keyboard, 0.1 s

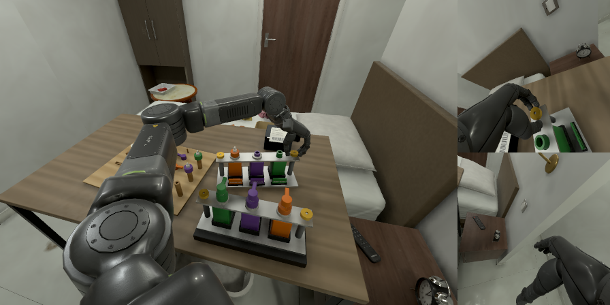R 483 206 -149, 0 100 0, 81 0 59, 96, tips 15 -12 123, 21 106 124, 4 106 125, -13 107 122, -28 104 102. L 218 427 531, 0 100 0, -99 0 -14, 26, tips 14 -27 125, 25 -67 126, 6 -69 125, -10 -40 59, -22 -39 54. Base. Head 54 37. Camera 1397, -2 62 78, 100 3 0

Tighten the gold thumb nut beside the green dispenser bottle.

L> q9 z5 ring 0 0 1 little 0 0 1
